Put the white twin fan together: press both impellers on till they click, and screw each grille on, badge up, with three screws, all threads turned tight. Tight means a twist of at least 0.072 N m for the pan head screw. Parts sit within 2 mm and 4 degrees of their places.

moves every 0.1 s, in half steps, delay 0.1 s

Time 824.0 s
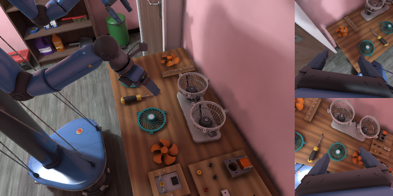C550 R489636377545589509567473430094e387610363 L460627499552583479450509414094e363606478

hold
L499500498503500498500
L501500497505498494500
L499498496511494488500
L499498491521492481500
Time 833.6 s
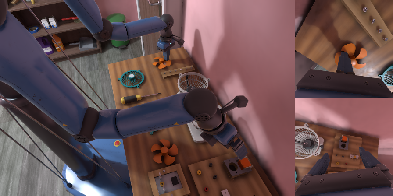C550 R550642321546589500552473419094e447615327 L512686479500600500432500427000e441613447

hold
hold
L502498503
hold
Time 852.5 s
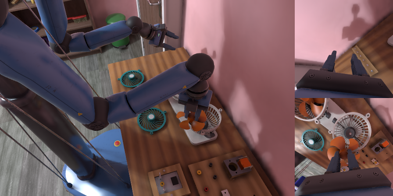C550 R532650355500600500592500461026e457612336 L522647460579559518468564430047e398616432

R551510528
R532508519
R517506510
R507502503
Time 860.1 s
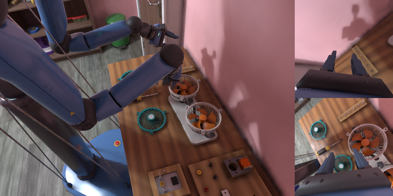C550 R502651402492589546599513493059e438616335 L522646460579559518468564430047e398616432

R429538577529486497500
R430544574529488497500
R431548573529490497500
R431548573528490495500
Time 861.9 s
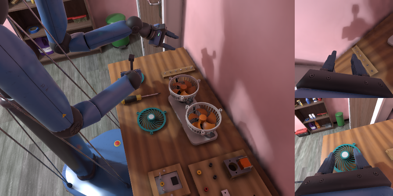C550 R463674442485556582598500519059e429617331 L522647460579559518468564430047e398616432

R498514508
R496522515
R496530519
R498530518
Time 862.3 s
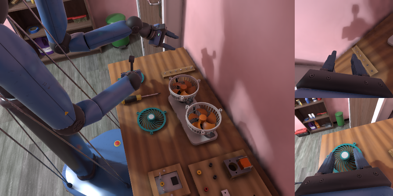C550 R463679445485556582598500519059e432617335 L522646460579559518468564430047e398616432

R498524516
R497516509
R499510506
hold
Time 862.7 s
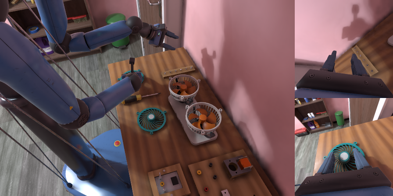C550 R463683448485556582598500518059e433617338 L522647460579559518468564430047e398616432

hold
R499500498500500500474
hold
hold
hold
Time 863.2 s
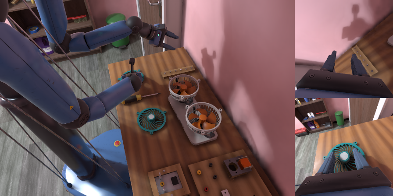C550 R463684448485556582598500519043e433617338 L522647460579559518468564430047e398616432

hold
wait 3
R500498500
R502494499
R504484495497504499500
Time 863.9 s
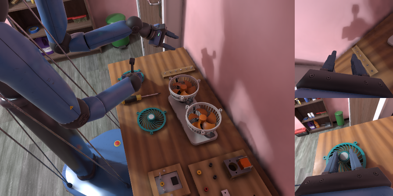C550 R463683447485556582598500519035e433617338 L522647460579559518468564430047e398616432

R509472492497506499500
R516456484497510499500
R523440477497514499500
R526424475496516501500
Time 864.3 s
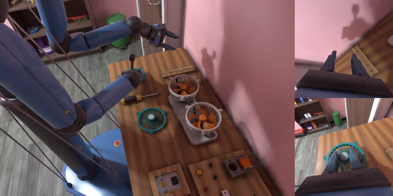C550 R466674444491558581599500511035e430617332 L522647460579559518468564430047e398616432

R531412471496518501500
R534410468497520499500
R535414466497520499500
R539422461497520499500
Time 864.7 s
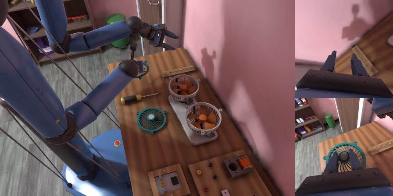C550 R473654437503560580600500496035e425617325 L522647460579559518468564430047e398616432

R545434455498522501500
R553456447500522500500
R560474440502520499500
R567490431502520499500
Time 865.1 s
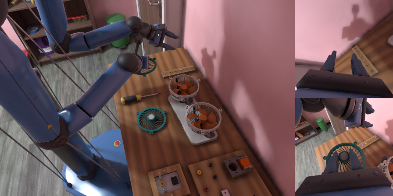C550 R485643425516561578598500480035e421617322 L522647460579559518468564430047e398616432

R571504427501522497500
R573510426502522499500
R574510423502520499500
R574510423503520498500
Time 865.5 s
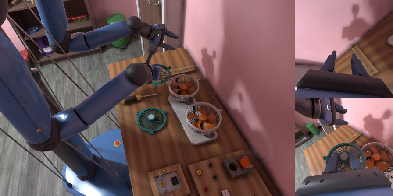C550 R501645408528560575594500465035e417616322 L522646460579559518468564430047e398616432

R570510426503520498500
R563510433503518498500
R555508446503516498500
R541506460503512498500
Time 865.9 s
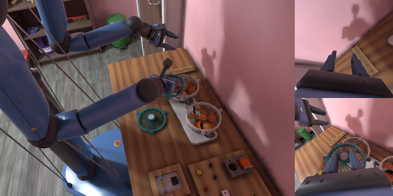C550 R515647393539557572588500452035e417617325 L522647460579559518468564430047e398616432

R527504472502508499500
R516502484
R505502494500502500500
hold
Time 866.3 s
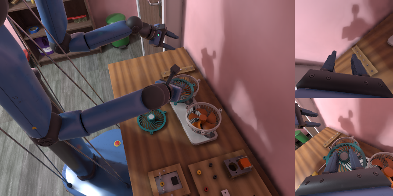C550 R519647389542556571586500449035e418617326 L522647460579559518468564430047e398616432

hold
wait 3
R503500505
R508502512
R513504523
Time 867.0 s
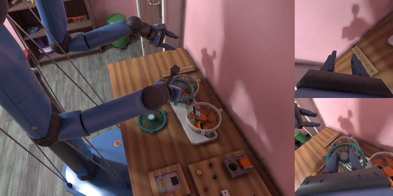C550 R519648390542556571586500449035e419617326 L522646460579559518468564430047e398616432

R519504531
R523508538
R526510542
R523510538
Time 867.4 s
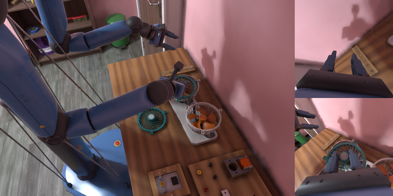C550 R524649397542556571586500449035e426617328 L522646460579559518468564430047e398616432

R516510528
R508512516
R502512506
R501510502
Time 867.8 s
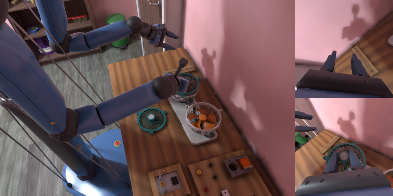C550 R527652403542556571586500449035e429617329 L522647460579559518468564430047e398616432

R500508500
R500506500
hold
hold
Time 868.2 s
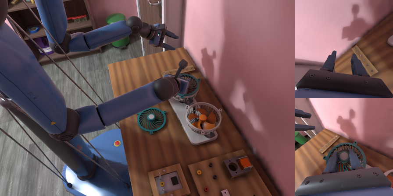C550 R527654403542556571586500449035e429617329 L522647460579559518468564430047e398616432

hold
R499500498
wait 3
R500500500500500500516
hold
R500498500
hold
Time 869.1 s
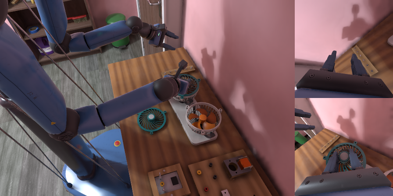C550 R527654403542556571586500449048e429617329 L522647460579559518468564430047e398616432

hold
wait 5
R500498500500500500507
R500494500
R497482499500502500500
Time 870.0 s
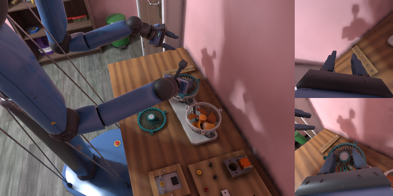C550 R527653403542556571586500449051e429617329 L522647460579559518468564430047e398616432

R493470497
R486462493498504501500
R478460486498506501500
R467474479498506501500
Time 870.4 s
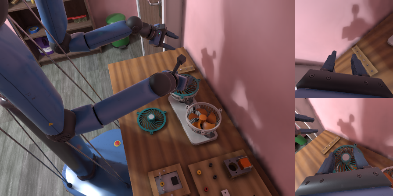C550 R524645401544557569584500446058e426617328 L522647460579559518468564430047e398616432

R455492470498506501500
R443520462498506501500
R435544455498506501500
R430562451
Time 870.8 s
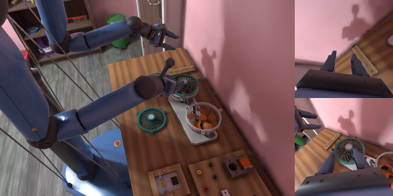C550 R512649393547558566582500442058e412616321 L522647460579559518468564430047e398616432

R426570449500502500500
R426572449498504501500
R430570451498504501500
R438562455
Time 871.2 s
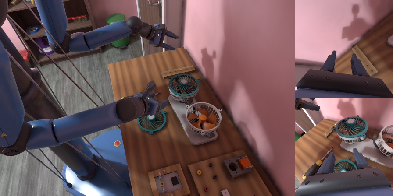C550 R496665381548559565580500440058e395611316 L522646460579559518468564430047e398616432

R445554462500502500500
R459540472
R473526482498502501500
R486514490
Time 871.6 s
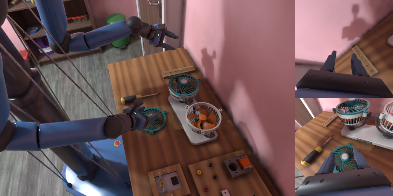C550 R487674375549559564579500439058e388607317 L522646460579559518468564430047e398616432

R495506496
R499502498
hold
R500500500
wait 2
R503506505
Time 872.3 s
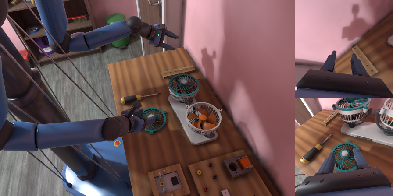C550 R486675374549560564579500439058e387607317 L522647460579559518468564430047e398616432

R507512510
R512522514
R513528515
R513528515
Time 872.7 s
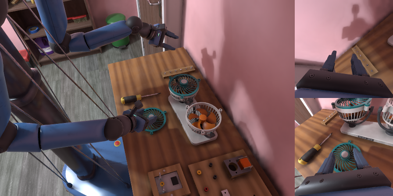C550 R488679377549560564579500439058e392609316 L522646460579559518468564430047e398616432

R509524513
R506516508
R502510503
R501504502
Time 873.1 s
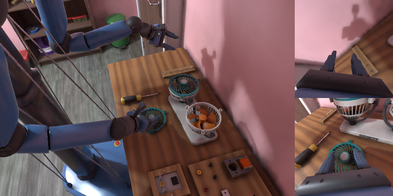C550 R490683379549560564579500439058e396611316 L522647460579559518468564430047e398616432

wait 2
R500498500500500500474
hold
R500500500
hold
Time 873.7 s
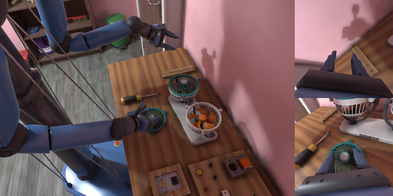C550 R490684379549560564579500439058e396611316 L522647460579559518468564430047e398616432

hold
hold
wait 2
R502498499
R501494497
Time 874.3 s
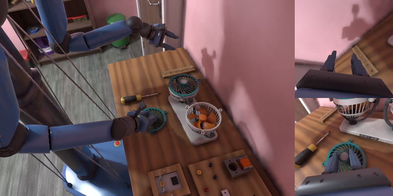C550 R490684379549560564579500439035e396611316 L522647460579559518468564430047e398616432

R503484493
R507472486500502500500
R510452476500504500500
R512436468500506500500
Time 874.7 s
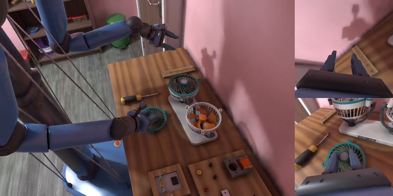C550 R491679377550560563579500438035e392610318 L522647460579559518468564430047e398616432

R516420460500506500500
R522410454500506500500
R528410452500508500500
R536418454500508500500
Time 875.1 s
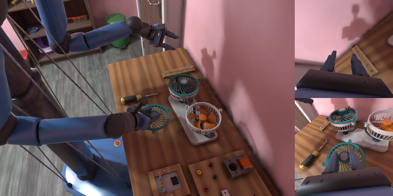C550 R495661367553560561576500435035e387608326 L522646460579559518468564430047e398616432

R552434455500508500500
R567450459500508500500
R581468462500508500500
R589482464500508500500
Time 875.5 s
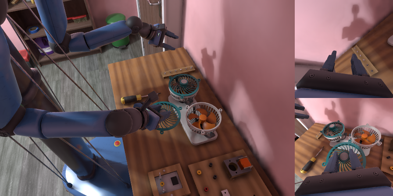C550 R508647358556560557571500430035e397612331 L522646460579559518468564430047e398616432

R586492470500508500500
R575498475500508500500
R557498481
R538498489499504498500
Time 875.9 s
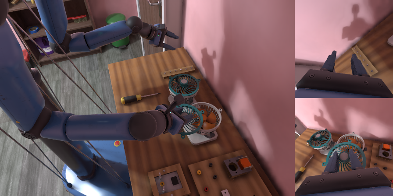C550 R526646352559560554567501426035e413616330 L522647460579559518468564430047e398616432

R520500494
R508500497
hold
hold
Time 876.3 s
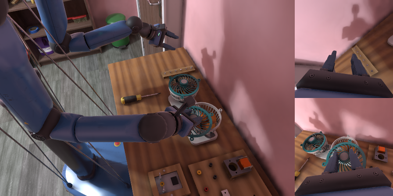C550 R530646350560560553566500425035e416617330 L522646460579559518468564430047e398616432

hold
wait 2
R502500503
R507502507
R516506513
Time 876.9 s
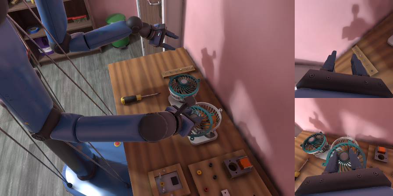C550 R530646351560560553566500425035e416617330 L522646460579559518468564430047e398616432

R523508520
R528510527
R533512531
R532514529
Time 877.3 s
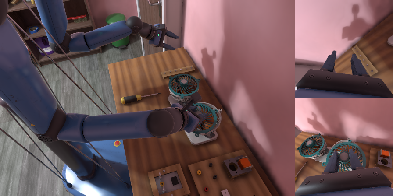C550 R537648357560560553566500425035e422617329 L522647460579559518468564430047e398616432

R529512524
R518512516
R512510511502500499500
R504512507
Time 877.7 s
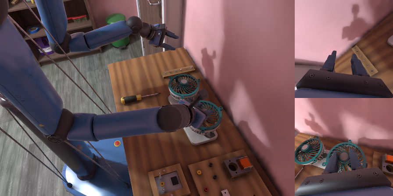C550 R542651361560559553566500425035e426617328 L522647460579559518468564430047e398616432

R501510502
R500508500
R500506500
R500506500
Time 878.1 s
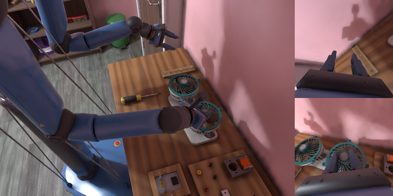C550 R542653361560559554566500425035e426617328 L522647460579559518468564430047e398616432

hold
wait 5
R499500498
R499500498501502502500
hold
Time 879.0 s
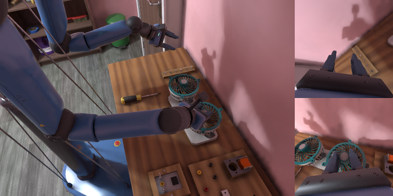C550 R542654361560559553566500425035e426617328 L522647460579559518468564430047e398616432

R498500501500500500516
hold
hold
hold
